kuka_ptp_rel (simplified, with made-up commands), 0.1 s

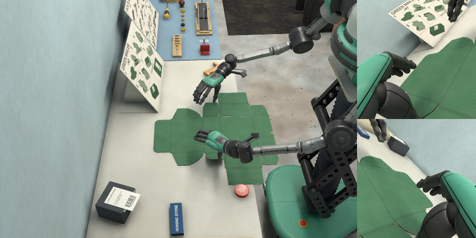R joints 21 16 -13 58 91 -43 -81, 569 -143 877, 31 40 -86, 63 59 50, 96, tips 10 -15 121, 21 106 124, 4 106 125, -13 107 122, -28 104 102. L joints 24 21 -25 58 101 -36 -82, 573 130 878, 32 -39 -86, -63 60 -50, 96, tips 10 18 120, 21 -106 124, 4 -106 125, -13 -107 122, -28 -104 102. Torso joints 423. Base. Camera 661 1236 2085, 2 -72 -69, -100 0 -4

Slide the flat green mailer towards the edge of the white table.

R: PTP_REL {A1 -0.28, A2 0.50, A3 -0.22, A4 0.41, A5 -0.80, A6 0.58, A7 -0.13}
L: PTP_REL {A1 -0.42, A2 0.55, A3 -0.15, A4 0.69, A5 -0.72, A6 0.49, A7 -0.46}
L: GRIP(91.8)
L: SET_thumb({thumb_x 0.7, thumb_y -1.2, thumb_z -0.6})
